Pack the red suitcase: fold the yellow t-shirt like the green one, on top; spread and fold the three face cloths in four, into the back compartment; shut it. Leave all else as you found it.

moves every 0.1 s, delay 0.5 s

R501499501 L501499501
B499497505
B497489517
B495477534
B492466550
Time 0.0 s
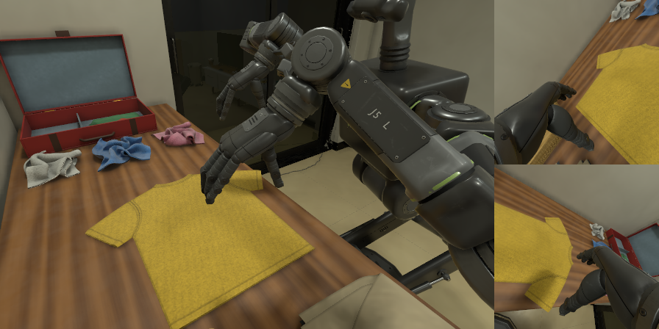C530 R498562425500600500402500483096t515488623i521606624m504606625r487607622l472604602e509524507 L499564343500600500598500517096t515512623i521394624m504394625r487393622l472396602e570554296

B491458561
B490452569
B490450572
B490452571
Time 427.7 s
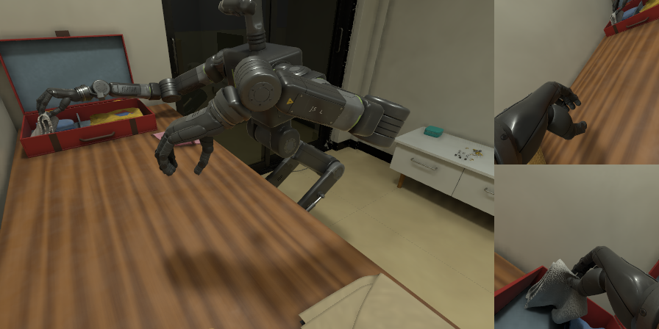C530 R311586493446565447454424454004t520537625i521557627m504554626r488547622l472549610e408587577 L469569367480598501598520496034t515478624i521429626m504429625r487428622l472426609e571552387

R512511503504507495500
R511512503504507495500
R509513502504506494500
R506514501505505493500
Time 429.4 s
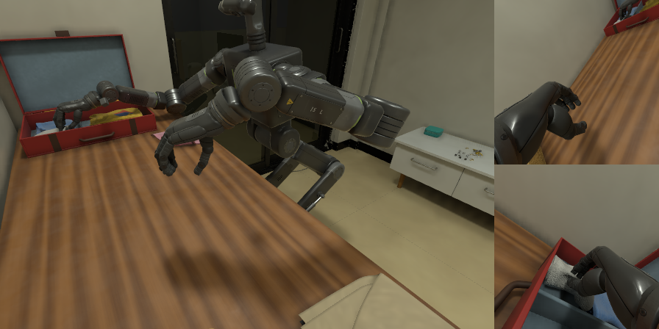C530 R322602496458587474427450454004t520536625i521556627m504554626r488547622l472549610e413598571 L469569367480598501598520496034t515478624i521429626m504429625r487428622l472426609e571552387

Re490475517
Re491475515
Re492473513
Re492474511
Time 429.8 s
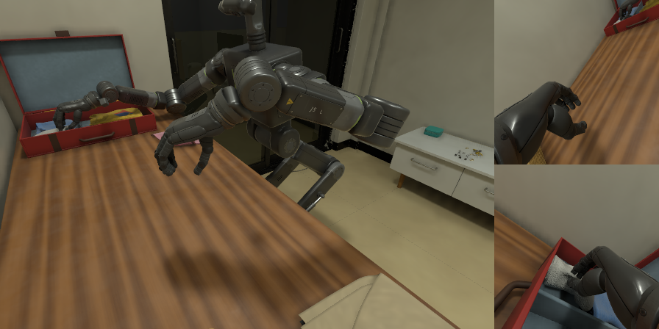C530 R321603495458587473427450454004t520536625i521556627m504554626r488547622l472549610e413597572 L469569367480598501598520496034t515478624i521429626m504429625r487428622l472426609e571552387

Re493475509
Re493476507
Re494476505
Re494476504
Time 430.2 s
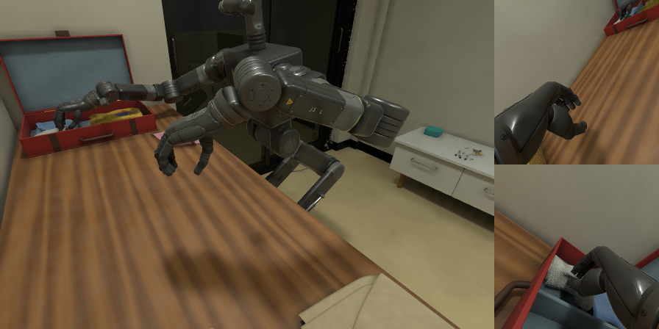C530 R321602495457587474427450454004t520536625i521556627m504554626r488547622l472549610e409587579 L469569367480598501598520496034t515478624i521429626m504429625r487428622l472426609e571552387

Re495477503
Re495477502
Re495478500
Re496479499
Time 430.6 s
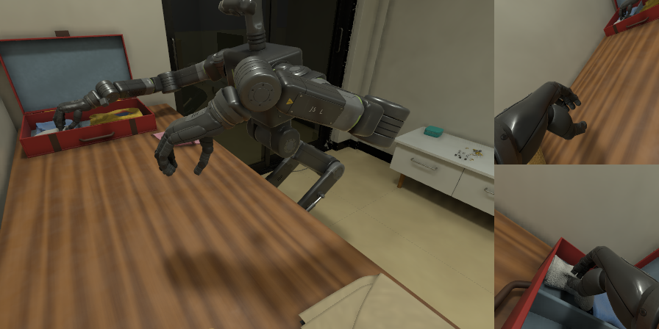C530 R321603495457587474427450454004t520536625i521556627m504554626r488547622l472549610e406577583 L469569367480598501598520496034t515478624i521429626m504429625r487428622l472426609e571552387

hold
hold
hold
hold
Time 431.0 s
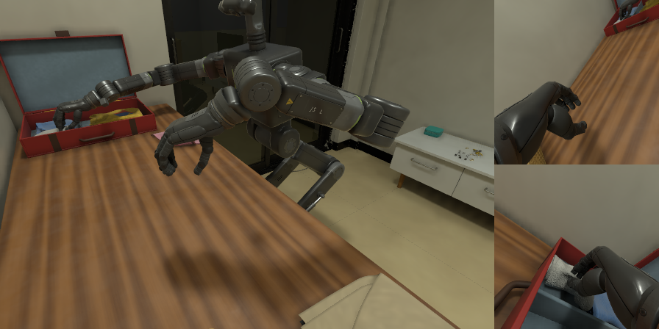C530 R321603496458587473427450454004t520536625i521556627m504554626r488547622l472549610e404568585 L469569367480598501598520496034t515478624i521429626m504429625r487428622l472426609e571552387

hold
R501499501501500498500
R501500502503500496500
R500500502504500494500
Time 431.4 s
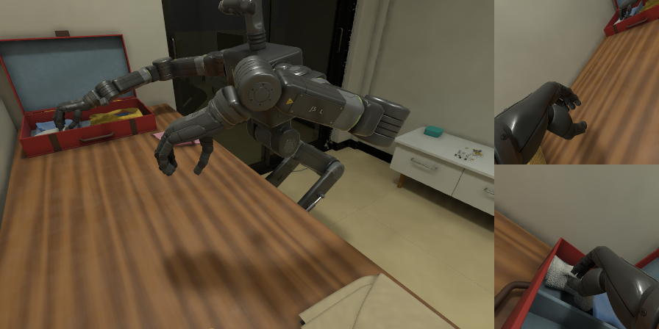C530 R321603496458587474427450454004t520536625i521556627m504554626r488547622l472549610e403563585 L469569367480598501598520496034t515478624i521429626m504429625r487428622l472426609e571552387

R501501502505500493500
R501500502504499493500
R501500501503499495500
R501500502502500497500
hold
